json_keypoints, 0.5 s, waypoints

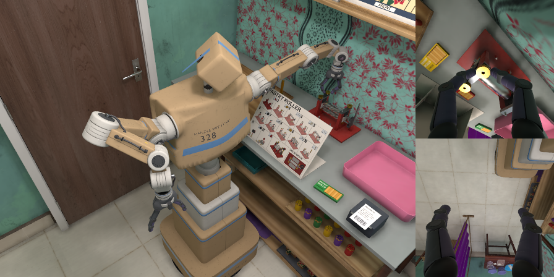R 274 -383 229, 0 0 -100, 0 100 0, 126, tips 0 -74 146, 0 74 147. L 77 803 164, -3 -4 -100, 69 72 -5, 26, tips 0 18 145, 0 -24 147. Base. Camera 961 -687 1345, -58 42 -69, 60 80 -2
{"right": {"points": [274.0, -382.6, 348.8, 273.8, -455.7, 228.8, 273.8, -309.6, 228.8], "thumb": [0.0, -74.4, 146.1], "index": [0.0, 73.6, 146.7]}, "left": {"points": [80.1, 807.4, 283.4, 92.5, 819.4, 162.5, 60.7, 786.2, 164.7], "thumb": [0.0, 18.5, 144.9], "index": [0.0, -24.2, 146.5]}, "base": [0.0, 0.0, 0.000]}

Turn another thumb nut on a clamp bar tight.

{"right": {"points": [274.1, -383.0, 348.7, 273.8, -456.0, 228.7, 273.8, -309.9, 228.7]}, "left": {"points": [71.2, 807.3, 284.6, 67.9, 826.8, 163.6, 78.8, 778.0, 165.9], "thumb": [0.0, 22.8, 145.9], "index": [0.0, -23.2, 146.5]}, "base": [0.1, 0.0, 0.000]}
